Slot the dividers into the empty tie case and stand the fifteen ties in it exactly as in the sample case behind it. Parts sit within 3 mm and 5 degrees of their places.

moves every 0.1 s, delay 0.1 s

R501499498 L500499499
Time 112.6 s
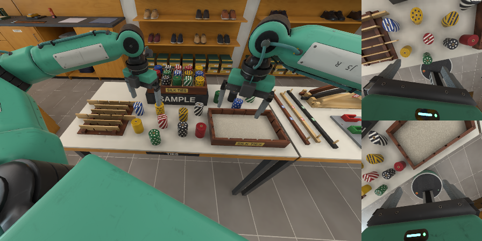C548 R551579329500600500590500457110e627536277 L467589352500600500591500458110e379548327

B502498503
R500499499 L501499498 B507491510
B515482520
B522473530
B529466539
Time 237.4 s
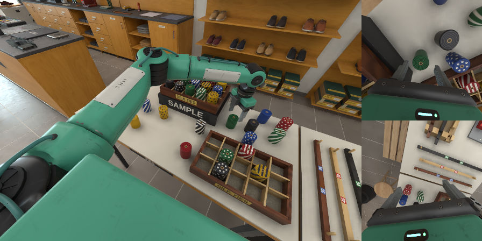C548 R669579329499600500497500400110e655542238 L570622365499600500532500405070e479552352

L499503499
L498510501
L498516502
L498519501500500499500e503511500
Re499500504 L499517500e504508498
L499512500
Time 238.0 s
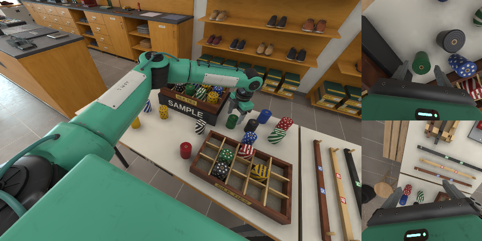C548 R669580329499600500497500400110e655543238 L569629365500600500532500405070e479557352

L499507499
L499501500
L498500499
hold
hold
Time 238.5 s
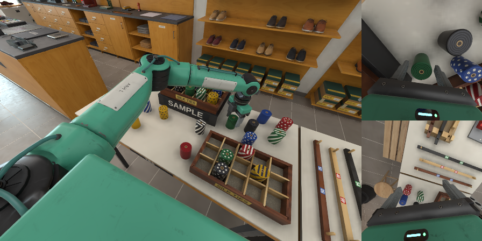C548 R669579329499600500497500400110e655542238 L570632366500600500532500405070e479557352

L499499500500500500470
hold
hold
hold
hold
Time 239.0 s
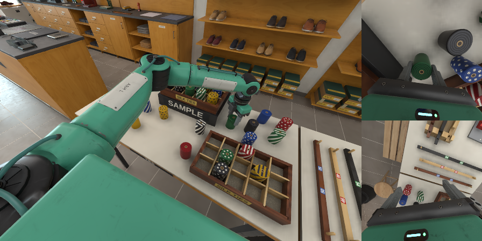C548 R669579329499600500497500400110e655542238 L570632366500600500532500405049e479557352

hold
L498494499
L498484499
L498469497500503500500
L497454492500508500500
L496446483500512500500e495472499
L493448472500514500500e494472499
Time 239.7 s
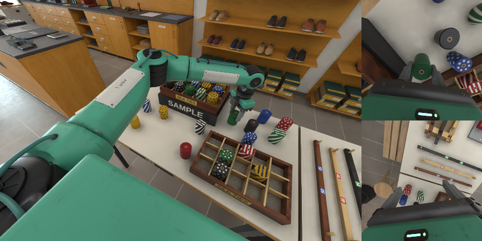C548 R669579329499600500497500400110e655542238 L569620364500600500527500404049e477552352

L490458459500515500500e493477499
L487474449500516501500e493484499
L487487442500516501500e496491499
L487495439499515500500e500495499
L486499437499515500500e502497499
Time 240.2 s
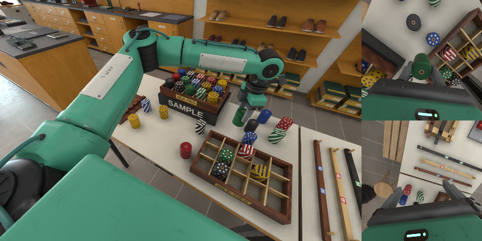C548 R669579329499600500497500400110e655542238 L565601342500600501499501400049e473539352

L486500437499515500500e506497498
L486501437499515500500e512498496
L486501437499515501500e516499495
L486503440499515501500e519501494
L488507445500513500500e521501493
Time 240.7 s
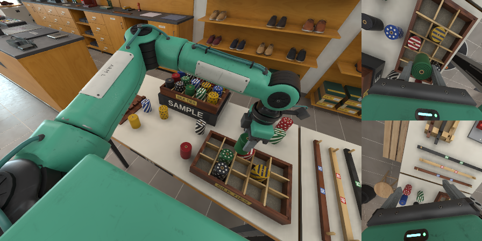C548 R669579329499600500497500400110e655542238 L559602309500600500472500404049e477537350

L490510457500510500500
L493512473499505500500
L496510488
L497505496
hold
